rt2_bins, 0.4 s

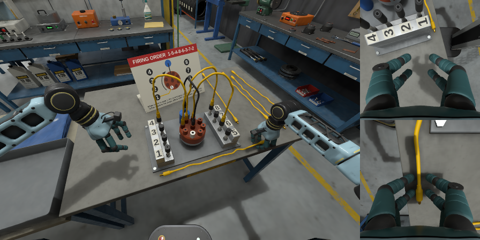R 490 -384 15, 1 -1 -100, 95 31 0, 21, tips 19 -18 131, 19 19 131, -19 18 131, -19 -18 131. L 401 208 163, 0 -39 -92, -100 0 0, 34, tips 19 25 131, 19 -25 131, -19 -25 131, -19 25 131. Base. Head 0 49. Camera 131 0 591, 66 0 -75, 0 -100 0

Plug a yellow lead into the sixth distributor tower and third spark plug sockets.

0 128 128 128 128 128 128 232 128 132 128 128 124 128 128 124 128 128 132 128 128 128 128 128 128 128 177 128 128 128 128 128 128 128 128 128 128 128 128 128 128 128 128 128
